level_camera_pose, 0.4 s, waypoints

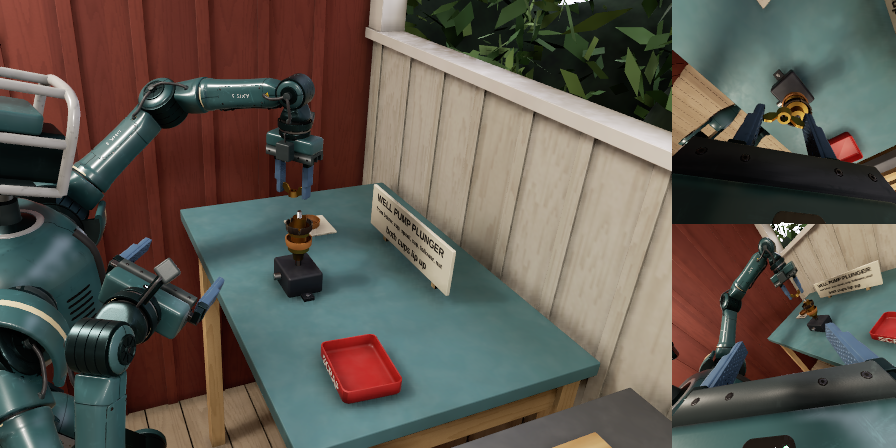R -202 475 761, 21 7 98, 90 38 -22, 110. L -63 533 1181, 0 100 0, 86 0 -50, 52. Base. Camera 748, 2 46 89, 100 -5 0
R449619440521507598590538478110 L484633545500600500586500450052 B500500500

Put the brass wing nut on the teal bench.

L477648561500600500552500415043
